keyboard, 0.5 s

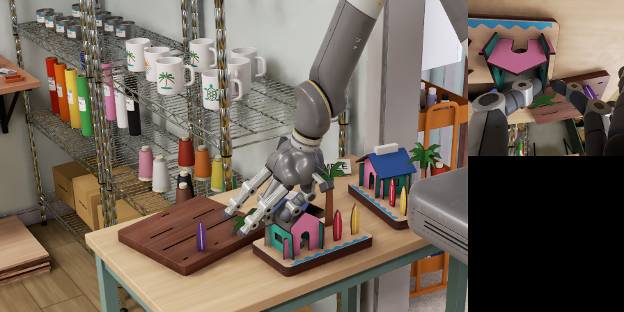R 67 728 1447, -28 95 16, -83 -15 -54, 14, tips 0 -19 175, 30 110 169, 0 19 178, -30 110 168. Camera 837, -1 38 93, 100 4 0

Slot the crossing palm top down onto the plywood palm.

> a12 r49 w16 k5 e12 l2 z3 index 0 8 -7 ring 0 10 -9
